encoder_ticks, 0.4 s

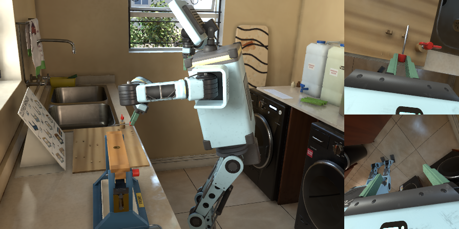R joints 136 86 -80 134 -59 116 -125, 248 -376 293, 0 0 -100, 0 -100 0, 110. L joints 100 23 -98 115 60 -96 122, 440 93 59, 37 20 -91, 49 -87 0, 21. Torso joints 483. Base. Camera -174 1678 666, 23 -92 -31, -97 -25 3
3591,3030,1132,3572,1380,3368,629,110,3184,2313,937,3357,2727,952,3434,21,483,0,0,2048

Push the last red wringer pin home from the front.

3590,3031,1131,3572,1378,3367,628,110,3204,2472,950,3488,2751,961,3401,0,483,0,0,2048
